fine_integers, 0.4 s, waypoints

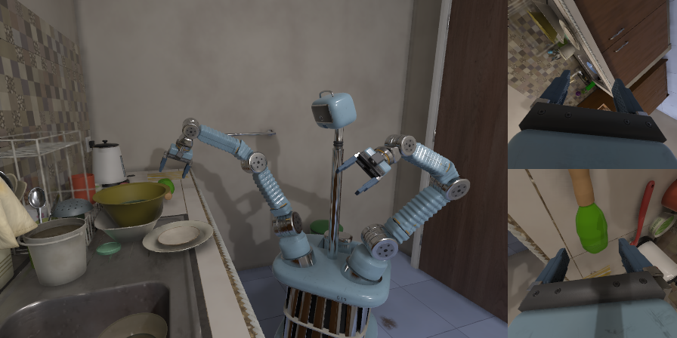R 353 -635 967, 2 -51 -86, 71 -60 37, 92. L 362 114 1012, 69 -58 -44, 20 73 -65, 78. Camera 1231 237 1221, -86 -46 -20, -47 88 -1
35278,-63537,96674,24278,10111,-2513,9202,36163,11387,101226,-1239,21600,-9274,7801

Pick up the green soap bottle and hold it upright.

35512,-68552,88117,25417,11087,-3637,9202,36168,11360,101235,-1237,21597,-9273,7801
